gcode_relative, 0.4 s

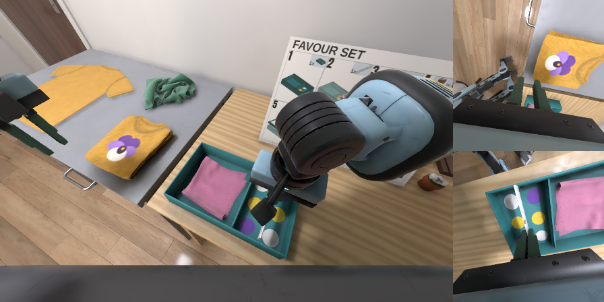R 349 -101 86, 3 -1 -100, 44 90 0, 2. L 428 357 171, -7 -15 -99, 90 -43 0, 20. Base. Head 0 53. Camera 215 0 432, 60 0 -80, 0 -100 0

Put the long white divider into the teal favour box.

T1 G91 G1 X-1.0 Y0.5 Z-9.8 A-0.3 B-0.8 C0.0 S0.0
